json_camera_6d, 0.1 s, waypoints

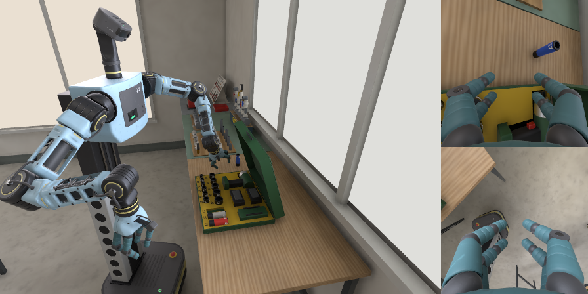R -238 281 676, 1 89 45, -46 41 -79, 24, tips 18 -20 131, 19 21 131, -19 20 131, -19 -20 131. L 6 88 1410, 28 52 81, 91 -42 -5, 61, tips 19 39 131, 19 -39 131, -19 -39 131, -19 39 131. Base. Camera 812, -1 -89 -45
{"right": {"position": [-0.238, 0.281, 0.676], "rotation": [0.887, 0.201, -0.417, -0.463, 0.406, -0.788], "gripper": 0.024, "thumb": [0.018, -0.020, 0.131], "index": [0.019, 0.021, 0.131], "middle": [-0.019, 0.020, 0.131], "ring": [-0.019, -0.020, 0.131]}, "left": {"position": [0.006, 0.088, 1.410], "rotation": [-0.310, -0.748, 0.587, 0.908, -0.417, -0.051], "gripper": 0.061, "thumb": [0.019, 0.039, 0.131], "index": [0.019, -0.039, 0.131], "middle": [-0.019, -0.039, 0.131], "ring": [-0.019, 0.039, 0.131]}, "base": [0.000, 0.000, 0.000]}

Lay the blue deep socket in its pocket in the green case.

{"right": {"position": [-0.238, 0.281, 0.675], "rotation": [0.889, 0.195, -0.414, -0.458, 0.403, -0.793], "gripper": 0.024, "thumb": [0.018, -0.020, 0.131], "index": [0.019, 0.021, 0.131], "middle": [-0.019, 0.020, 0.131], "ring": [-0.019, -0.020, 0.131]}, "left": {"position": [0.029, 0.082, 1.438], "rotation": [-0.081, -0.877, 0.474, 0.932, -0.235, -0.275], "gripper": 0.061, "thumb": [0.019, 0.039, 0.131], "index": [0.019, -0.037, 0.131], "middle": [-0.019, -0.039, 0.131], "ring": [-0.019, 0.039, 0.131]}, "base": [0.000, 0.000, 0.000]}
